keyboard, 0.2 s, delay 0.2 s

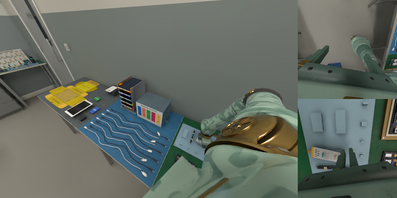R 394 704 352, 18 98 -7, -33 -1 -95, 12. L -489 368 -108, 0 100 0, 79 0 62, 110. Base. Camera 1656, 0 62 78, 100 0 0

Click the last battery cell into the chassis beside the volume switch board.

R> d9 f2 w29 e7 l1
